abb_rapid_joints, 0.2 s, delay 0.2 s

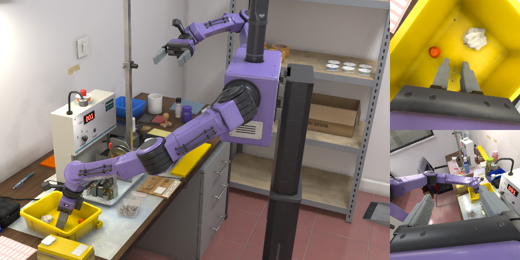R joints 158 70 44 143 -21 -21 154, 363 -32 528, 26 92 -30, 95 -30 -10, 94. L joints 59 38 94 58 48 57 25, 641 333 24, 33 6 -94, 18 -98 0, 26. Torso joints 796. Base. Camera -54 1572 1007, 17 -89 -41, -98 -20 4
T_ROB_R: MoveAbsJ [157.6,69.7,44.5,142.6,-21.5,-20.6,153.6], vmax, fine, tool0;
T_ROB_R: g_MoveTo 94.0;
T_ROB_L: MoveAbsJ [59.4,38.5,94.1,58.0,48.0,56.9,24.6], vmax, fine, tool0;
T_ROB_L: g_MoveTo 25.7;
Set_torso [795.5];
Set_base [0.0,0.0,0.0];

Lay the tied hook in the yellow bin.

T_ROB_L: MoveAbsJ [60.1,39.3,94.0,59.4,47.8,57.7,24.8], vmax, fine, tool0;
Set_base [-0.1,0.0,0.0];
